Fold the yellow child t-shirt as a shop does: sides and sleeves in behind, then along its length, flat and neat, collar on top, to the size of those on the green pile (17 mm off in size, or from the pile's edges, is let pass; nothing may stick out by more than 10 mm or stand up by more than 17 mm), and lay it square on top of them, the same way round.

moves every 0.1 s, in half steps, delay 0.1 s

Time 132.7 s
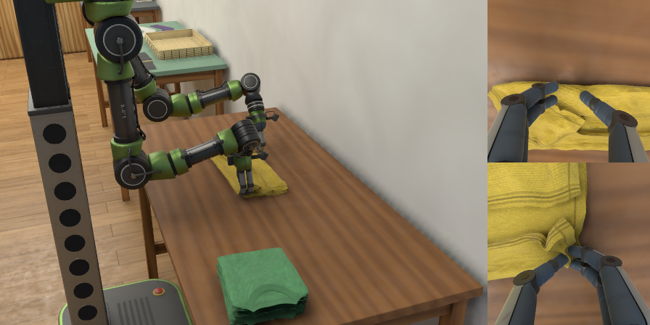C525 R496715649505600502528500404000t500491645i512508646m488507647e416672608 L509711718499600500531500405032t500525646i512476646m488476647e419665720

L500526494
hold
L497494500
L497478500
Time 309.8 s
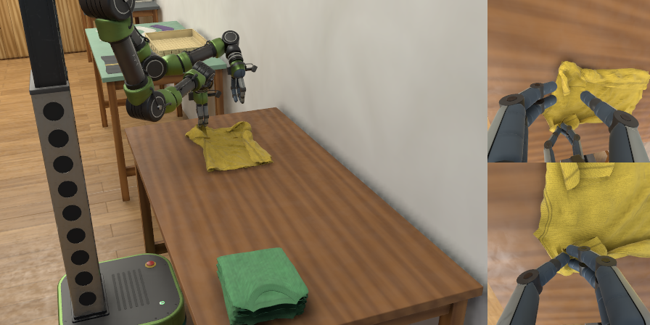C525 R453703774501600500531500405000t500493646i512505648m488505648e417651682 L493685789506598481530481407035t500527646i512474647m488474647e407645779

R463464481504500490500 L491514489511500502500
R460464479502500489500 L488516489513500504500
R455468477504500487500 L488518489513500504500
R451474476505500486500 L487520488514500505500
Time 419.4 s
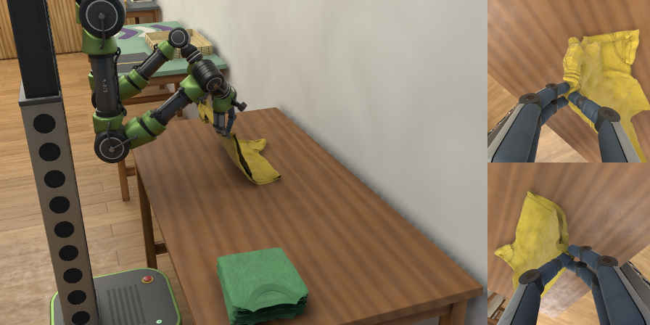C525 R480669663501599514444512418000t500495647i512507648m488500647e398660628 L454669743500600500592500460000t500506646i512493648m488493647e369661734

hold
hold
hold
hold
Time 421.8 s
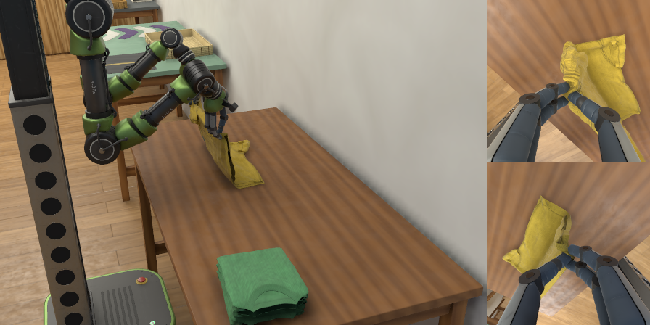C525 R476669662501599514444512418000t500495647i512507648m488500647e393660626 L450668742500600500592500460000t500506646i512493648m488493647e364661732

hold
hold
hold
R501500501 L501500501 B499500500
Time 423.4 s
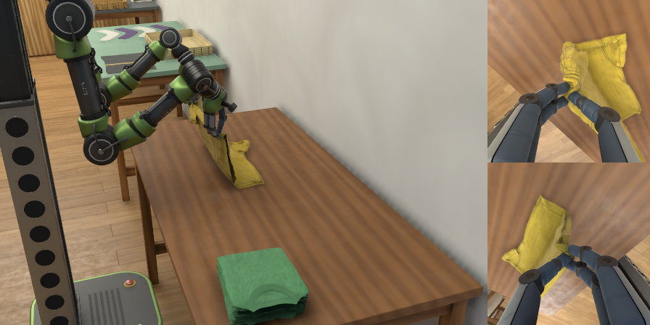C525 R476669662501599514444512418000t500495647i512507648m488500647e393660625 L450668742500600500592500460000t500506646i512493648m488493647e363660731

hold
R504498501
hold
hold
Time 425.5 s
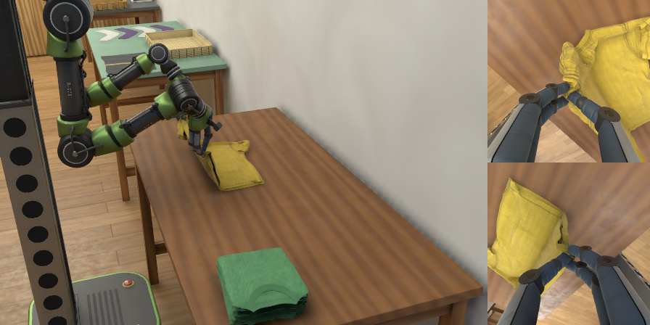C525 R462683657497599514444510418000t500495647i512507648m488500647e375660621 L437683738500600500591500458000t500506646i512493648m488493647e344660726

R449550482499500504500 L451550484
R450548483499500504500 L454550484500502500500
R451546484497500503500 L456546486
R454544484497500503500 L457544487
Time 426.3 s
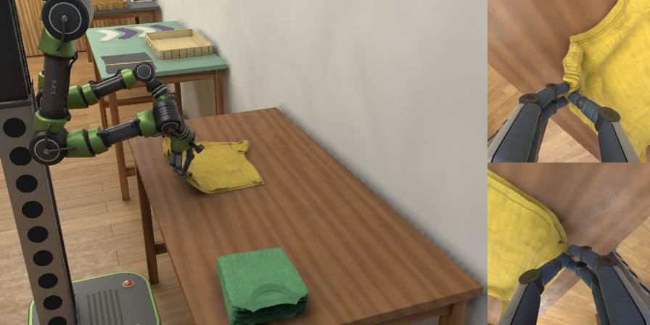C525 R446699652492599512444505417000t500495647i512507648m488500647e356656619 L423698733500600500590500457000t500506646i512493648m488493647e323657721

R479518494 L483518495
hold
hold
L499500501
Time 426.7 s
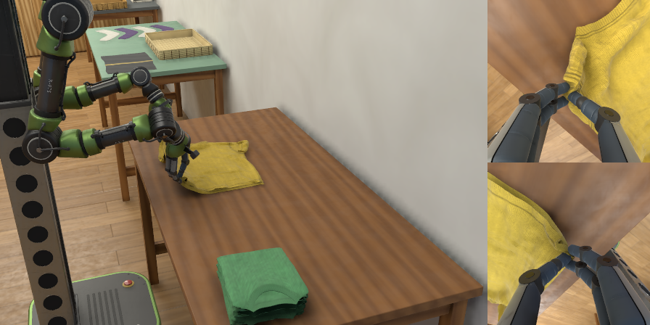C525 R443702651491599512444505417000t500495647i512507648m488500647e353655618 L420701732500600500590500456000t500506646i512493648m488493647e321656721

hold
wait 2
R506498503499500501500 L504498501499498501500
R514496505497500506500 L511498505499496504500
R522496509497502509500 L517498508499496507500
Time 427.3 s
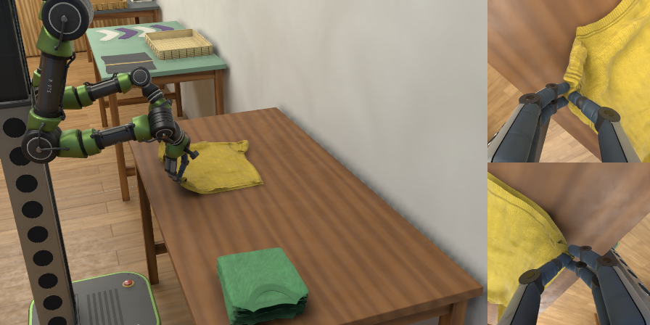C525 R443702651491599512444505417000t500495647i512507648m488500647e353655618 L420701732500600500590500456000t500506646i512493648m488493647e321656721

R526494511497502509500 L522498512497494509500
R530496512496504510500 L526498513498494511500
R532496513496504510500 L527498515498492511500
R533498515495504511500 L530502515498492514500
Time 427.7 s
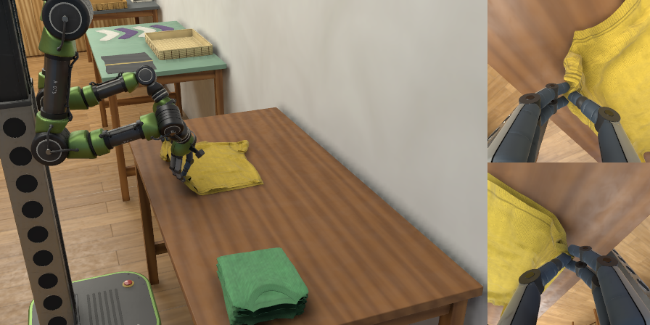C525 R447701653487599510443501418000t500495647i512507648m488500647e360657619 L423701734495600498591503459000t500506646i512493648m488493647e327658722

R534502516495504511500 L532504516496492516500
R537506516495506514500 L533508517496490516500
R539512517493506516500 L535510519496488519500
R539516514493508516500 L534516516496488519500
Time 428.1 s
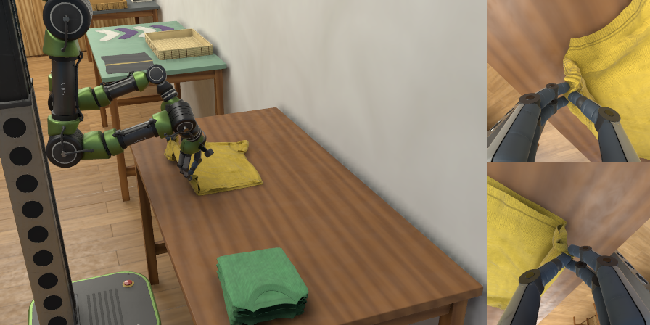C525 R453702656479597508441493420000t500495647i512507648m488500647e373660620 L429702736486599495593511464000t500506646i512493648m488493647e340660725

R536520514492506514500 L534518516496488519500
R534522513492506514500 L533520515498490517500
R532522513492506514500 L529520513498490517500
R529522510493506513500 L526520511499492516500
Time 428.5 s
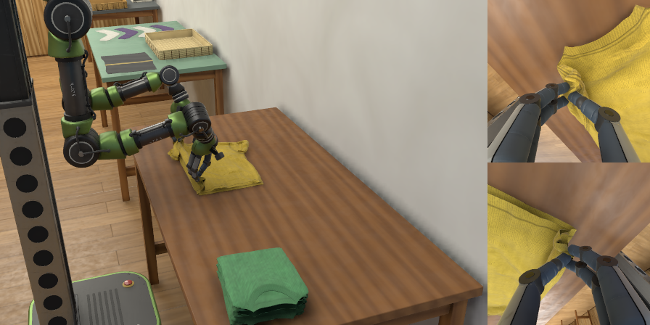C525 R459705658471596505439486422000t500495647i512507648m488500647e380660622 L434705739477597492593519469000t500506646i512493648m488493647e348661727

R524522509495504511500 L523520511498494514500
R523522508496504510500 L520520508498494511500
R519520507495504509500 L517518508498496511500
R516518507496502507500 L516516507499496510500
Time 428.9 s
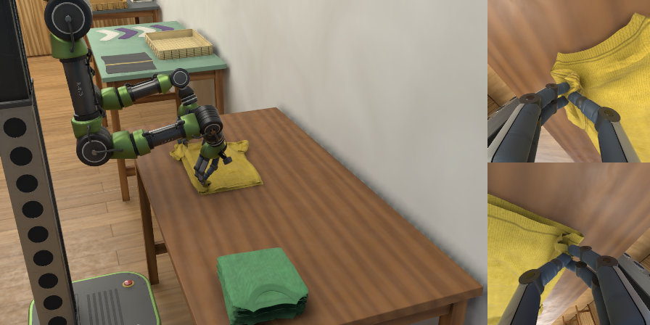C525 R463708660465593502438478424000t500495646i512507648m488500647e388660624 L438708740469595490592527472000t500506646i512493648m488493647e356660729

R513514504496502507500 L511512505
R509510503 L509508503499498504500
hold
hold
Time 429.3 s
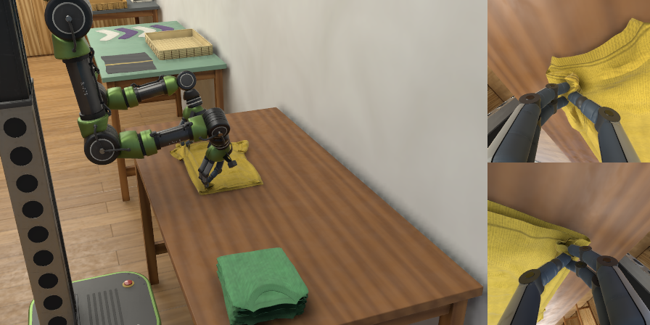C525 R466711661460592501438474426000t500495646i512507648m488500647e393660625 L440711741465593488591531474000t500506646i512493648m488493647e360660730

hold
R499498499
hold
Lt500486493i500512494m500510495
L499498501t500498497i500502497m500500498
L499496501t500511499i500490498m500490499
L499494501t500516500i500486499m500486500
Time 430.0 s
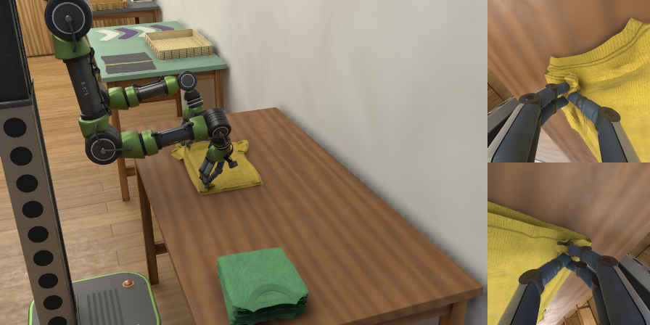C525 R466711661460592501438474426000t500495646i512507648m488500647e394660625 L441711741465593488591531474000t500507645i512492647m488493646e361660730

L500492500t500517501i500485500m500485501
Lt500509501i500491501m500491501
L500490500501502499500t500503500i500497500m500497500
L500486500501502496500
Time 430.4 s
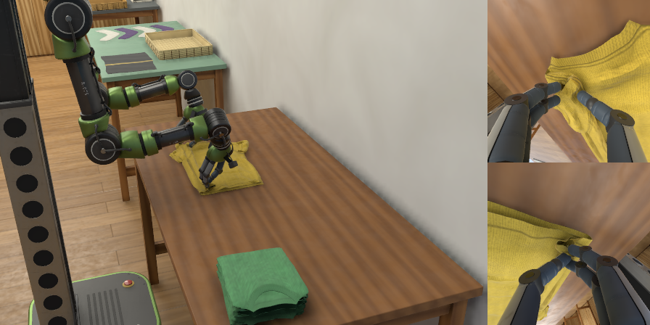C525 R466711661460592501438474426000t500495646i512507648m488500647e394660625 L441710741465593488591531474027t500523646i512479647m488479647e361660731

L501480501501504493500
L500476503500506492500
L500472503501508490500
L499470501501510487500
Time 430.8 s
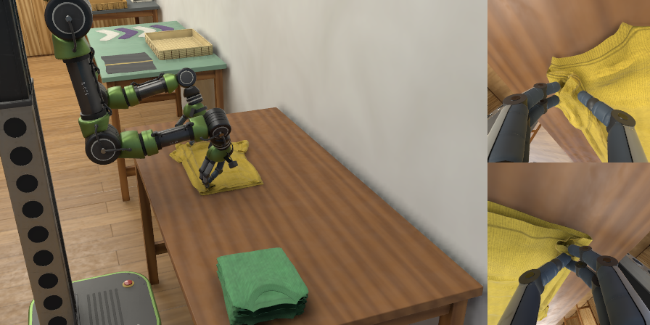C525 R466711661460592501438474426000t500495646i512507648m488500647e394660625 L441707742468594489592528472026t500522646i512479646m488479647e360660730

L499468499500514486500
L496468496499518483500
L491470492499522483500
L484474488499526480500
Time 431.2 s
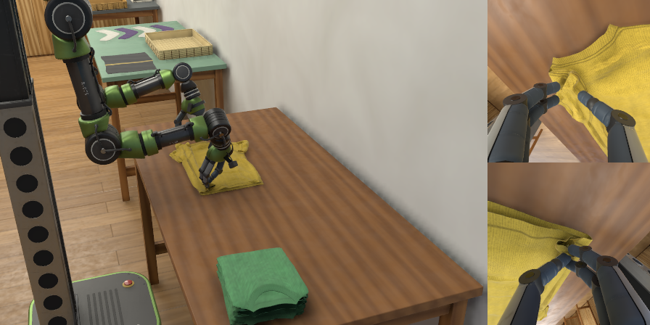C525 R466711661460592501438474426000t500495646i512507648m488500647e394660625 L442703742474596491591522466026t500522646i512479646m488479647e358660730

L480478484499530480500
L474484478499534480500
L471486475501538479500
L468490473501538479500
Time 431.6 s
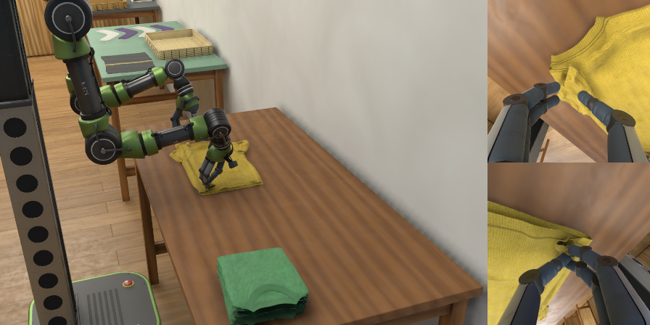C525 R466711661460592501438474426000t500495646i512507648m488500647e394660625 L439699739485599495586511449026t500522646i512479646m488479647e350661728

L468494473501538482500
L468496473502536483500
L471496475502534486500
L474498478502530486500
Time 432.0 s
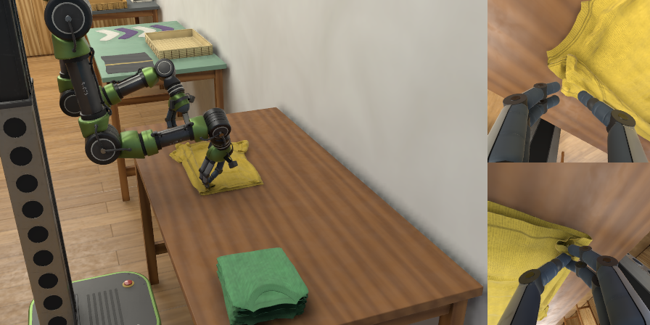C525 R466711661460592501438474426000t500495646i512507648m488500647e394660625 L435698735494600498575503434026t500522646i512479646m488479647e344660726

L481498482501524490500
L488498489
hold
hold
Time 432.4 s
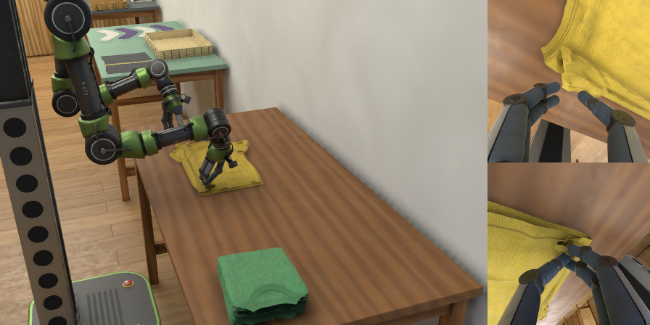C525 R466711661460592501438474426000t500495646i512507648m488500647e394660625 L431698732500600500564500424026t500522646i512479646m488479647e338660724

hold
L494502497500492500500t500499500
L493506496500486500500t500496499i500503500m500503499
L490510493500478500500t500498500i500502500m500502500
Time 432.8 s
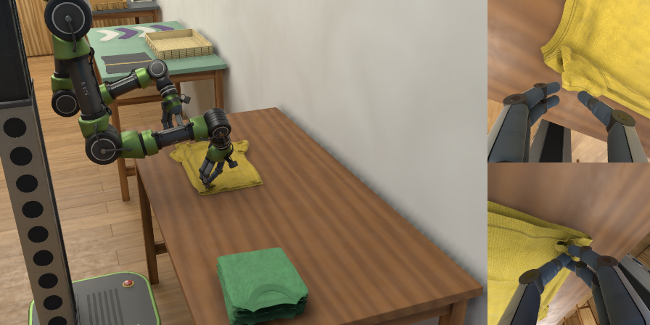C525 R466711661460592501438474426000t500495646i512507648m488500647e394660625 L431698732500600500567500425025t500522645i512479646m488479647e337660724

L491514492500472500500t500495498i500503499m500504499
L490516490500468500500t500501500i500499500m500499500
L490518490501466499500t500501500i500500501m500500501
L488520489501462499500t500502501i500500501m500499501
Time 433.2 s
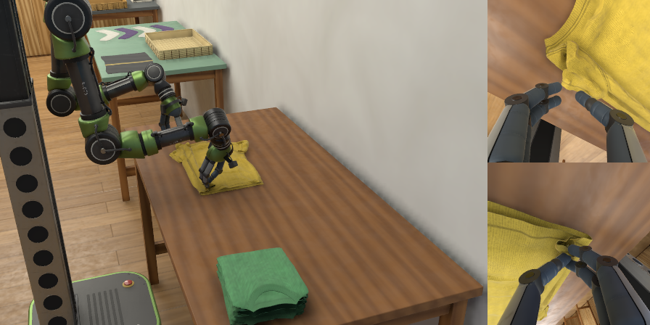C525 R466711661460592501438474426000t500495646i512507648m488500647e394660625 L430700731500600500576500436021t500519645i512481646m488481646e334659724

L487524490501460499500
L488526492500458500500
L490528493500458500500
L493528493500462500500
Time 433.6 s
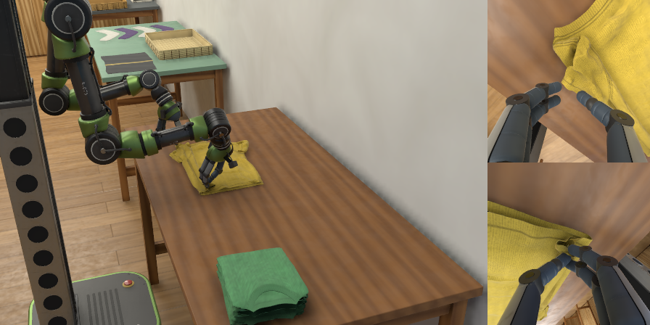C525 R466711661460592501438474426000t500495646i512507648m488500647e394660625 L428704730500600500589500454023t500521645i512481647m488481647e328658724

L493530496500468500500
L493530496500476500500
L494528497501482499500
L496528496501486499500
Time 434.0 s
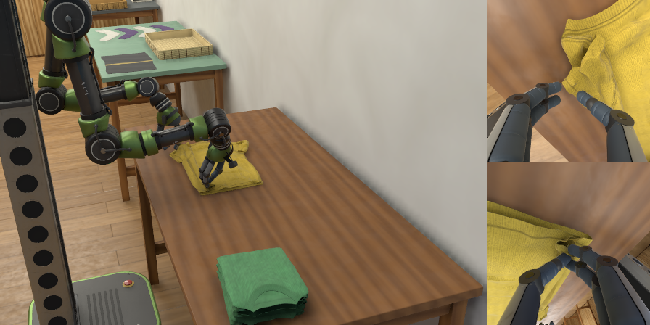C525 R466711661460592501438474426000t500495646i512507648m488500647e394660625 L427710729500600500596500472023t500521645i512481647m488481647e325657725

L496528496500488500500
L496524499500490500500
L497520500500490500500
L497514500
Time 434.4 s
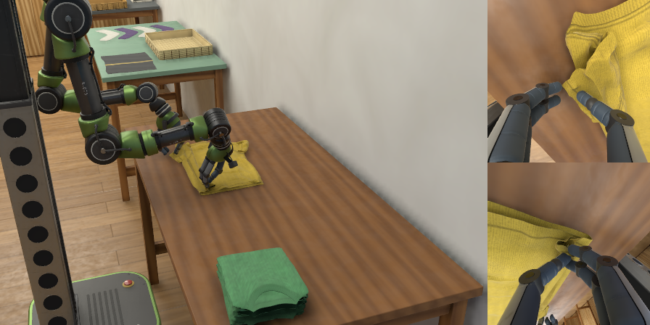C525 R466711661460592501438474426000t500495646i512507648m488500647e394660625 L427713728500600500597500477023t500521645i512481647m488481647e324657725

hold
hold
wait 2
L501500499t500495500i500506500m500506500
L506500497
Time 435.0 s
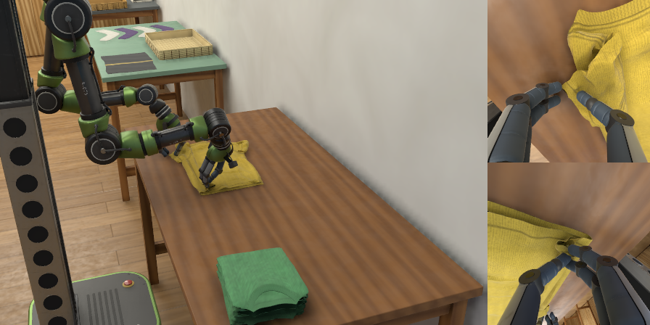C525 R466711661460592501438474426000t500495646i512507648m488500647e394660625 L427715729500600500598500480023t500521645i512481647m488481647e324657726

L508498497m500506500
L508498497t500495500i500506499m500506499
L507498498t500495500i500506499m500506499
L507500498i500505500m500506500
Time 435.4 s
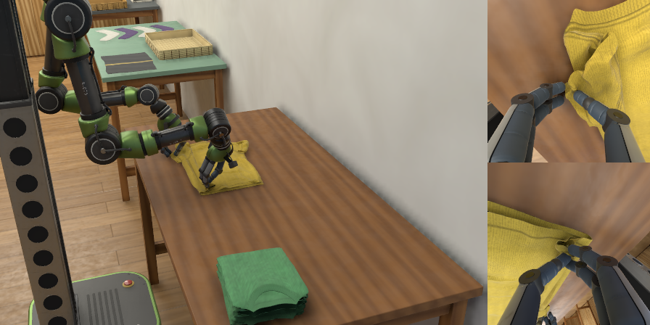C525 R466711661460592501438474426000t500495646i512507648m488500647e394660625 L428715728500600500598500479009t500514645i512488647m488488647e325657726

Lt500495500i500505500m500505500
L504500498t500495500i500504500m500505500
Lt500495500i500505500m500505500
Lt500495500i500505500m500505500
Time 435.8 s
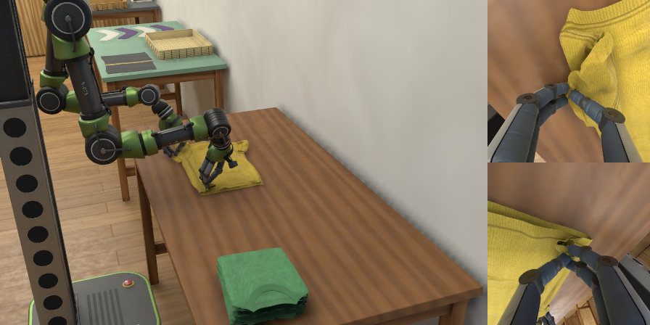C525 R466711661460592501438474426000t500495646i512507648m488500647e394660625 L429715728500600500598500479000t500509645i512493646m488494647e326658726

Lt500495500i500505500m500506500
Lt500494499i500506499
Lt500494498i500505498m500506498
Lt500488495i500510496m500511495
Lt500483491i500514493m500515492
Lt500482491i500515493
Lt500483491
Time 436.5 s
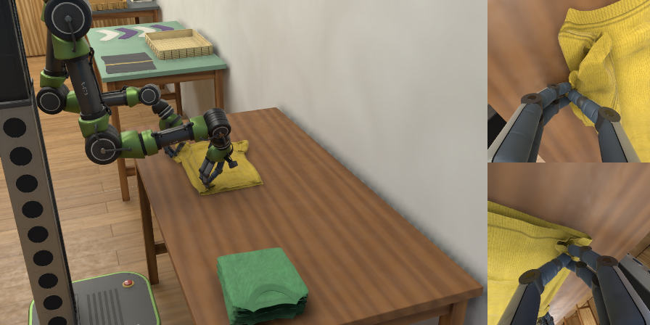C525 R466711661460592501438474426000t500495646i512507648m488500647e394660625 L430715728500600500598500479000t500507646i512495648m488496648e326658726

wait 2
R494496497500500497500 L497494500
R487492496503500494500 L497488500499502499500
R481488493504500490500 L499480499
R476484491505500489500 L499476499500504500500
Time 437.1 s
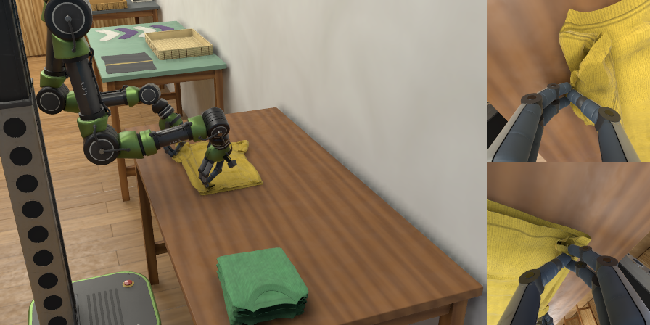C525 R465711660462592501438475426000t500495646i512507648m488500647e393660625 L429714728500600500598500479000t500507646i512495648m488496648e326658726

R471482490505500486500 L497472497
R469482490507500484500 L496468499500504500500
R466482490507500484500 L496466499500504500500
R464482488507500481500 L494464497500504500500
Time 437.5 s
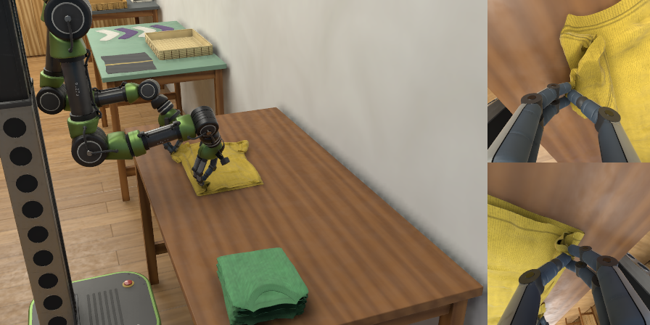C525 R460708659470595505436484425000t500495646i512507648m488500647e382661622 L429709728500600500597500477000t500507646i512495648m488496648e326657726

R461484486507500481500 L493462496500504500500
R459488486505498480500 L491460495500504500500
R457492484505498480500 L490460496500506500500
R456496486504498479500 L489462495500506500500
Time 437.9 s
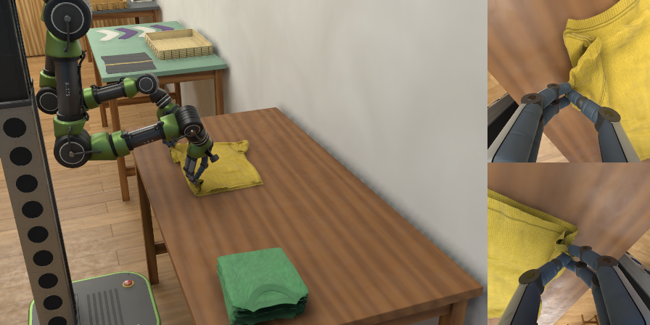C525 R454706657481598508435493424000t500495646i512507648m488500647e370659619 L428703727500600500597500474000t500507646i512495648m488496648e326657726

R456502486504498479500 L487464493500506500500
R456506486504498479500 L484464493
R459512486502498480500 L481466493500504500500
R463514487501500482500 L480468492500504500500
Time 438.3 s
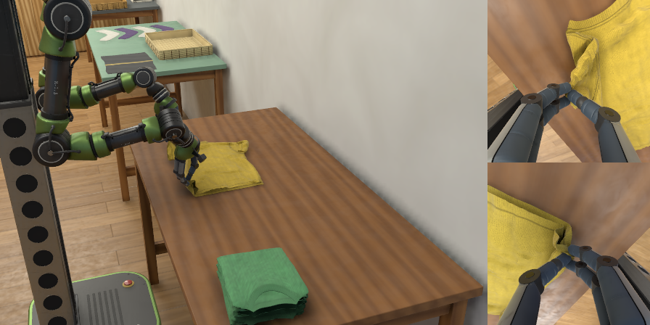C525 R448707654493599510436503424000t500495646i512507648m488500647e356656616 L426697726500600500596500472000t500507646i512495648m488496648e324657726

R466516490501500484500 L480470492500506500500
R469516490501500487500 L478472491500506500500
R473518491501500487500 L480474492
R476516491500500489500 L480476492500504500500
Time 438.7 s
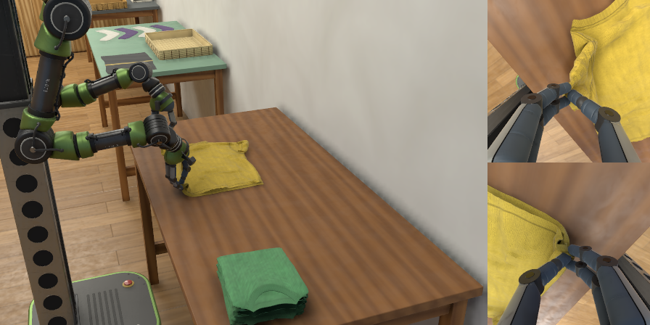C525 R443709653501599510436508424000t500495646i512507648m488500647e347652614 L423692725500600500595500469000t500507646i512495648m488496648e322656726

R479516494498502490500 L480478492500504500500
R480516495500502492500 L480480492500504500500
R483514495 L483484492500504500500
R486514495500500494500 L487486493
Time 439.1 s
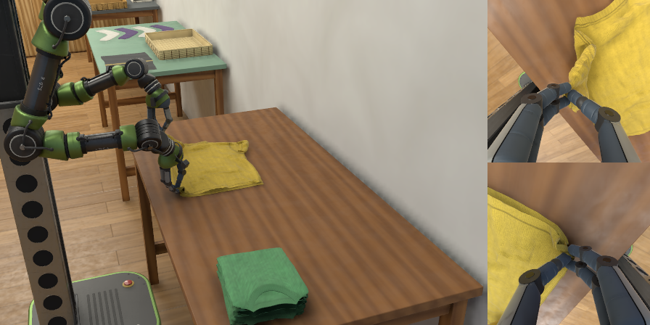C525 R440712652506599510436511424000t500495646i512507648m488500647e343650612 L420689724500600500594500467000t500507646i512495648m488496648e320656726

R490510496 L490488496
R494506497500500497500
L496496499
hold
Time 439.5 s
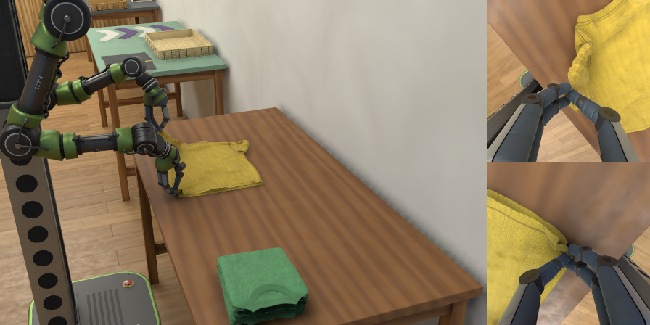C525 R438713651508599510436512424000t500495646i512507648m488500647e340649612 L418688723501600500594499466000t500507646i512495648m488496648e319655727

hold
hold
L500500500
hold
hold
R501500501 L501500501
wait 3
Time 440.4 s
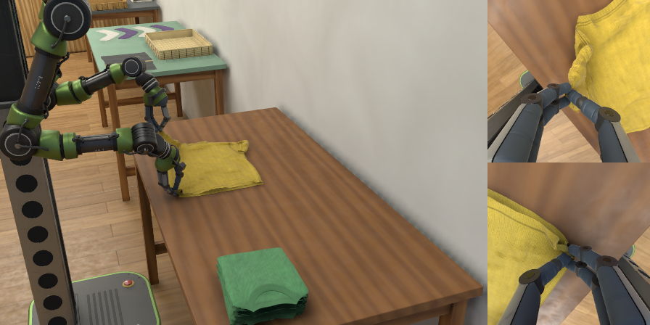C525 R439713651508599510436512424000t500495646i512507648m488500647e340649612 L419688723500600500594500466000t500507646i512495648m488496648e319655726

hold
L499500499
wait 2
L500500500
hold
Rm500490495 L500500500500502500500
Rt500509494i500491495m500496497 L499500499
Rt500496497i500502497m500509499 L494500497
Rt500487499i500510498m500517500 L491500497500502500500
Rt500486500i500512499m500517500 L489500498
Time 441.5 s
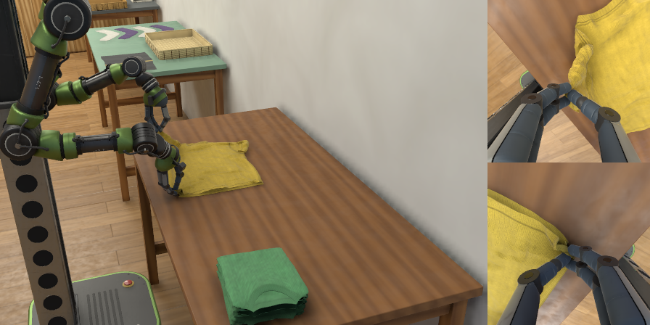C525 R439713651508599510436512424000t500494645i512507647m488501646e340649612 L418688723500600500594500466000t500507646i512495648m488496648e319655727

Rt500487501i500511500 L487500496500504500500
Rt500495501i500505501 L484500496
R499494499t500499500 L484500496500504500500
R499490499499502501500 L483502495500504500500
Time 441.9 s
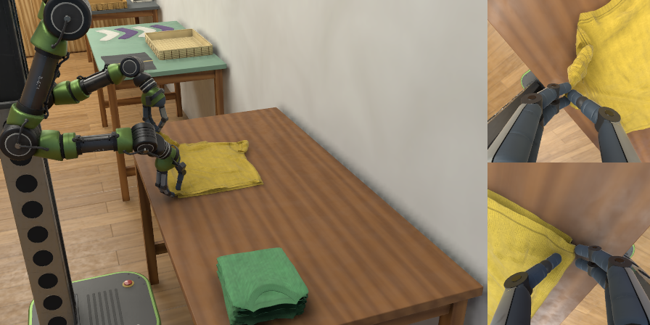C525 R439713651508599510436512424021t500480646i512519646m488518646e340649612 L416688722500600500593500464000t500507646i512495648m488496648e316654727

R499484499497502503500 L483502495
R497480500496502504500 L483502495500504500500
R497474497496502504500 L484500496500504500500
R496474496496502504500 L484500496
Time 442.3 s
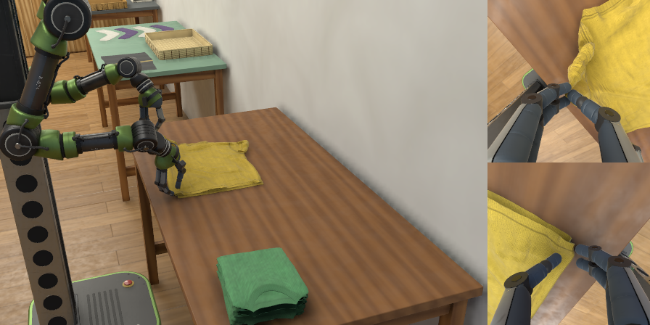C525 R438711651506599509435511425021t500480645i512519647m488518646e341649611 L414688722500600500593500462000t500507646i512495648m488496648e314653727

R494474495496504504500 L484500496500504500500
R494474495496504504500 L487502496
R494476495496502504500 L489502498
R496480496496502504500 L490500496500502500500
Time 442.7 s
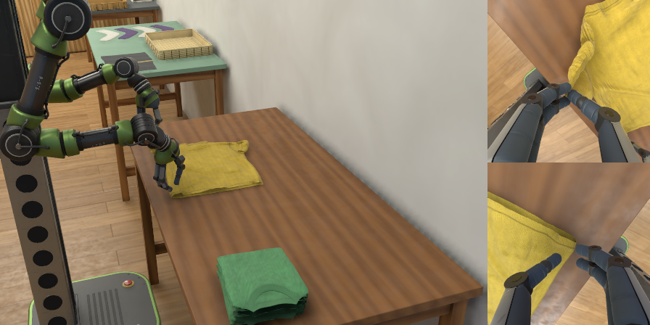C525 R438707650504600506434507425021t500480645i512519647m488518646e341649610 L411688721501600500592500460000t500507646i512495648m488496648e311652727

hold
hold
hold
R500498500 L500500500
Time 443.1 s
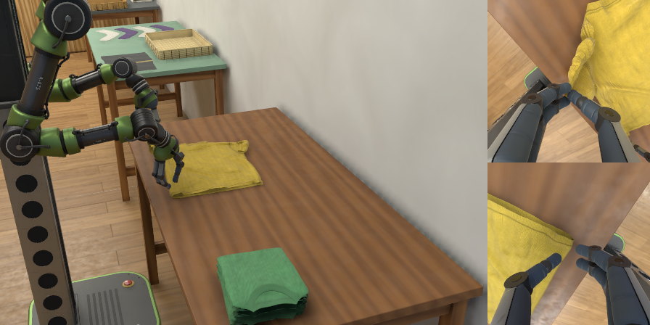C525 R437705650502600504433505426021t500480645i512519647m488518646e341649610 L410688721501600500591500460000t500507646i512495648m488496648e310652727

hold
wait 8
R501504499500506500500t500502500i500498499m500498500
R501508499499512501500t500503499i500496499
R501512499497520503500t500502500i500498500
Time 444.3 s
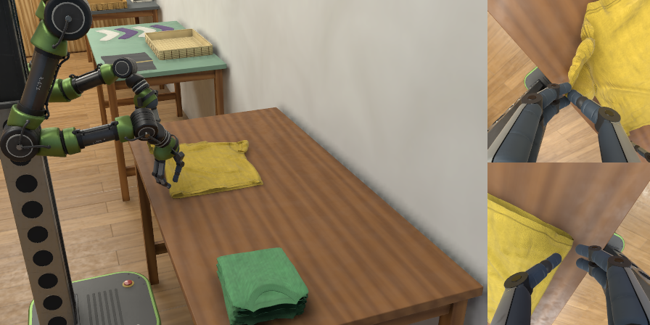C525 R437705650502600504433505426020t500481645i512518647m488518646e341649610 L410688721501600500591500460000t500507646i512495648m488496648e310652727

R503514500496524502500t500504498i500496499m500497499
R503518500494530503500t500499500i500501500m500501500
R503522500496532502500t500499500i500501500m500500501
R503526500496528502500m500501501
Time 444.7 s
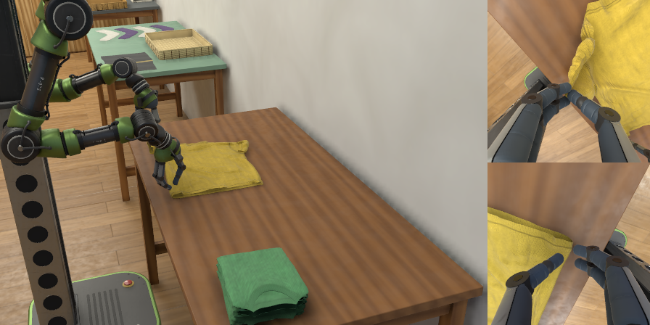C525 R437707650501600502424502435014t500484644i512515646m488516646e343649607 L410688721501600500591500460000t500507646i512495648m488496648e310652727

R503526500497522500500t500499501
R501526501499514501500t500500501
R500526500499510501500
R501524499500506500500
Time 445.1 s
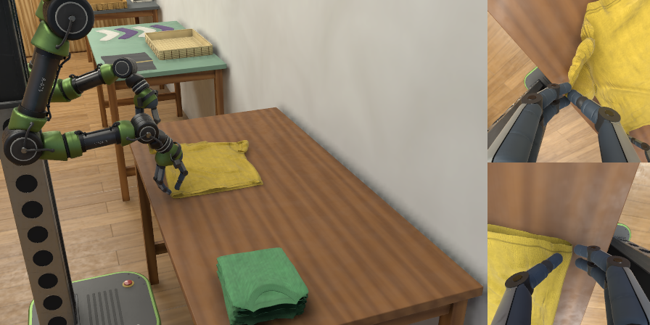C525 R438711650500600500416500446018t500482645i512516646m488517647e344650604 L410688721501600500591500460000t500507646i512495648m488496648e310652727

R500522497500506500500
R500514497
hold
hold
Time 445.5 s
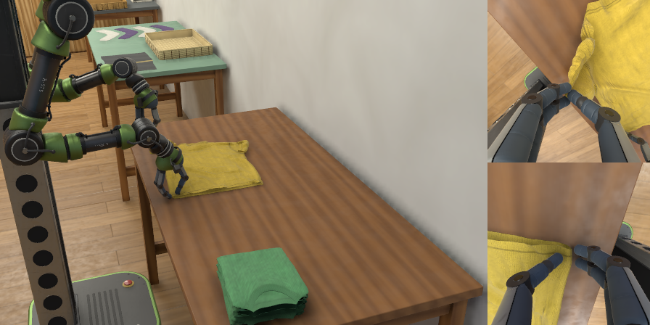C525 R438715649500600500414500450017t500482646i512516646m488517647e345650604 L410688721500600500591500460000t500507646i512495648m488496648e310652727

R500502500
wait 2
R503500500t500504500i500497500m500495500
R506500503t500505500i500496500
R507500504t500505500m500495500
R507500504t500505500i500496500m500494500
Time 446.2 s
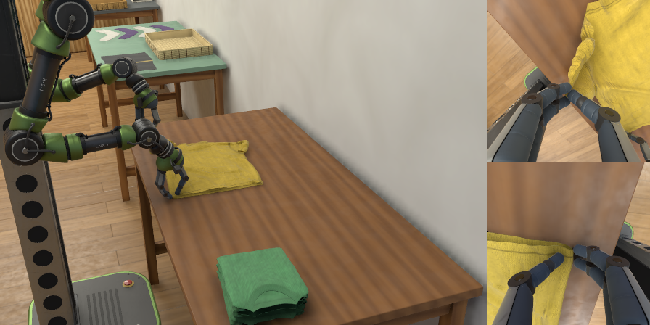C525 R438715649500600500414500450012t500485646i512515646m488514647e345650605 L410688721501600500591500460000t500507646i512495648m488496648e310652727

R507500504t500505500i500496500m500495500
R506500503t500505500i500496500m500494500
Rt500505500i500496500m500494500
Rt500505500i500496500m500494500
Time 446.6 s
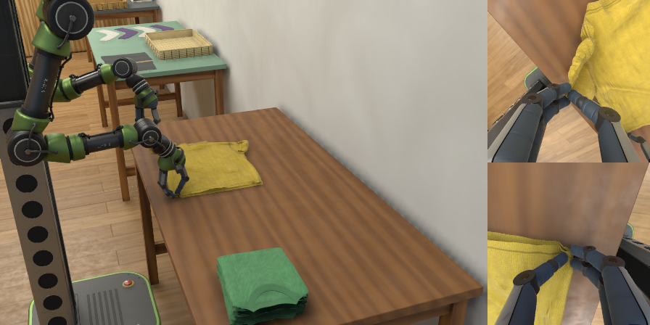C525 R440715650500600500414500450002t500491646i512510646m488508647e347651605 L410688721501600500591500460000t500507646i512495648m488496648e310652727

Rt500505500i500495500m500494499
R500502500t500506500i500495500m500494499
Rt500502499i500495500
Ri500494500
